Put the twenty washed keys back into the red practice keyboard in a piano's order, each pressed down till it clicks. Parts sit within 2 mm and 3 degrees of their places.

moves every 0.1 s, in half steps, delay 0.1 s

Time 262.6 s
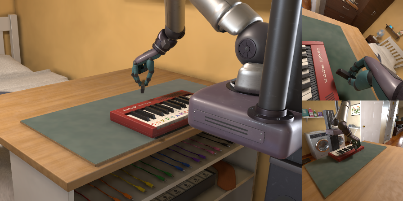C518 R498596593500600501400500503006t515536624i524556626m506557625r490543556l478542551e516490526

R670500496498410501500
R666500497497412499500
R649502495497420499500
R628504496497432499500
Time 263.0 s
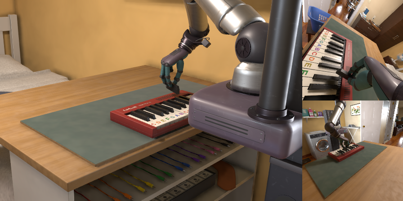C518 R525596593500600501412500453006t515536624i524556626m506557625r490543556l478542551e528494538

R598510497499448498500
R569518498499464498500
R540526497499478498500
R520530498
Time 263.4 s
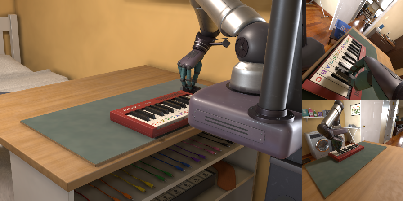C518 R541598593500600500429500430006t515536624i524556626m506557625r490543556l478542551e534500544

R508526498
R503518498
R502510499
hold
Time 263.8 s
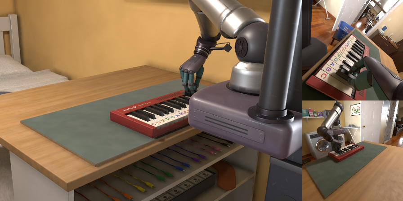C518 R543603593500600500431500428006t515536624i524556626m506557625r490543556l478542551e535503546

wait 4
R500498496
hold
hold
hold
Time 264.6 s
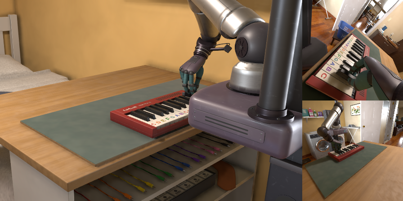C518 R543603592500600500431500428006t515536624i524556626m506557625r490543556l478542551e534504546

R497498499500504504500
R496498500501506509500e516494504
R497498499505506513500
R499500498508504514500
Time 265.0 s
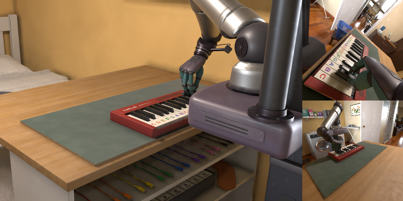C518 R542603593497600500429498429006t515536624i524556626m506557625r490543556l478542551e535503546

R502502496510502513500
R504504495509500511500
R504506495
R503510493
